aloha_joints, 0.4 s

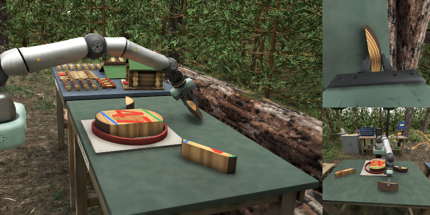R joints -10 71 -4 40 -7 37 -70, 877 99 68, 55 -5 -83, 83 -8 55, 32. Torso joints 531. Base. Camera 171 -1289 497, 35 89 -28, 93 -36 4
[-0.180, 1.245, -0.077, 0.690, -0.127, 0.643, -1.220, 0.29, 0.531, 0.000, 0.000, 0.000]

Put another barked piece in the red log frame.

[-0.237, 1.017, -0.066, 0.933, -0.124, 0.731, -1.187, 0.20, 0.531, 0.000, 0.000, 0.000]
